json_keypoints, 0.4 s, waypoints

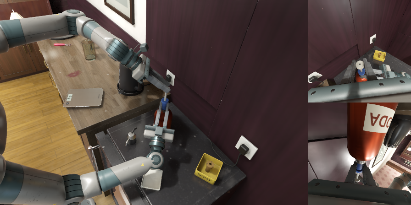R 720 -25 227, 59 71 39, -77 64 0, 20. L 724 -21 332, 66 -41 -63, -52 -85 1, 30. Base. Camera 327 -573 855, 38 63 -68, 87 -49 4
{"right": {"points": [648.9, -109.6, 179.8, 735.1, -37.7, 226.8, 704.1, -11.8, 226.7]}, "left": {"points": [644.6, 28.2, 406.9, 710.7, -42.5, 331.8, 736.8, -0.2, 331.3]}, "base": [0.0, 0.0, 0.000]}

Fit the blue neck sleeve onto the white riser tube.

{"right": {"points": [649.0, -109.7, 179.6, 727.3, -31.4, 226.7, 711.9, -18.5, 226.6]}, "left": {"points": [644.5, 28.1, 353.9, 718.3, -30.1, 278.7, 729.0, -12.8, 278.5]}, "base": [-0.1, 0.0, 0.000]}
